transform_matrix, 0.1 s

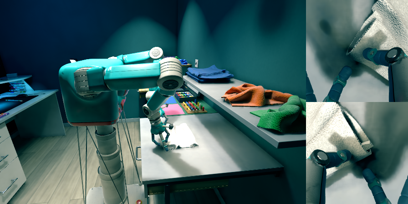R 345 -130 786, 26 -1 -97, -95 -17 -25, 27, tips 0 -20 123, 96 0 108, 0 21 123, -95 0 110. L 364 83 786, 26 -1 -96, 94 -22 26, 26, tips 0 20 123, 96 0 109, 0 -20 123, -95 0 110. Base. Camera 267 -899 1298, 4 94 -33, 100 -5 -3
right matrix: 0.163 -0.952 0.259 0.345 -0.985 -0.170 -0.006 -0.130 0.050 -0.254 -0.966 0.786; gripper: 0.027; thumb: 0.000 -0.020 0.123; index: 0.096 0.000 0.108; middle: 0.000 0.021 0.123; ring: -0.095 0.000 0.110
left matrix: 0.209 0.942 0.264 0.364 0.977 -0.215 -0.005 0.083 0.052 0.259 -0.964 0.786; gripper: 0.026; thumb: 0.000 0.020 0.123; index: 0.096 0.000 0.109; middle: 0.000 -0.020 0.123; ring: -0.095 0.000 0.110
base: 0.000 0.000 0.000

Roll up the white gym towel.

right matrix: 0.165 -0.958 0.236 0.351 -0.985 -0.172 -0.007 -0.131 0.047 -0.232 -0.972 0.775; index: 0.097 0.000 0.108; ring: -0.097 0.000 0.109
left matrix: 0.209 0.949 0.237 0.370 0.977 -0.213 -0.008 0.082 0.043 0.233 -0.971 0.776; gripper: 0.027; thumb: 0.000 0.021 0.123; index: 0.097 0.000 0.109; ring: -0.097 0.000 0.108
